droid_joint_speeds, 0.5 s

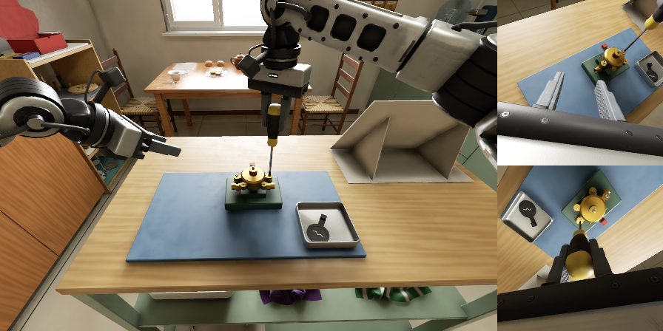R joints 100 21 -83 70 -85 103 -95, 525 -105 257, 0 0 -100, 57 82 0, 29. L joints 89 60 -86 115 -97 46 11, 503 132 226, 50 -55 -67, -73 -68 0, 48. Torso joints 455. Base. Head -6 40. Camera 124 -8 478, 76 -8 -65, -10 -100 0

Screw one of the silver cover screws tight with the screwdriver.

[0.07, 0.00, -0.12, -0.01, 0.10, -0.07, 2.18, 0.83, 0.00, 0.00, 0.00, 0.00, 0.00, 0.00, 0.00, 0.56, 0.001, 0.000, 0.000, 0.000, 0.00, 0.00]
